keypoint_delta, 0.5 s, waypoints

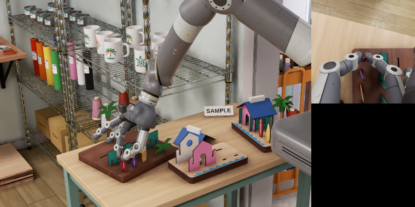R -128 752 1431, -45 85 -26, -65 -11 76, 0, tips 0 -11 175, 30 113 166, 0 10 177, -30 112 166. Camera 837, -1 38 93, 100 4 0

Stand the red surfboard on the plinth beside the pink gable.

R521418503499500501499500501t500523487i500485510m500465478r500486508
